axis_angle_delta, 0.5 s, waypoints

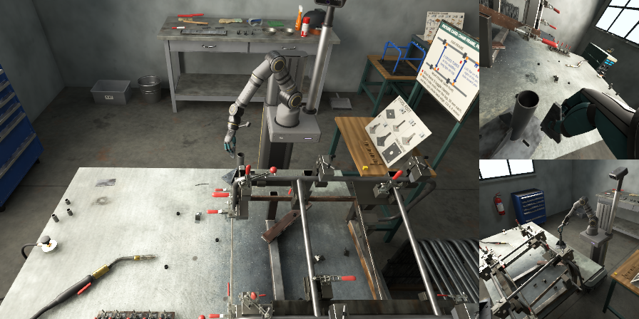R 299 -320 173, 15 22 -96, 75 -66 -3, 0, tips 13 32 105, 17 46 104, 4 44 102. Base. Camera 1550 -329 1198, -76 3 -66, 1 100 3

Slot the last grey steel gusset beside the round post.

position: 0.9 0.9 -9.9; rotation: -0.90 0.33 0.28 0.3; thumb: 0.1 1.4 -0.5; index: 0.0 -0.8 -0.3; middle: -0.1 -0.6 -0.3
base: 0.0 0.0 -0.1
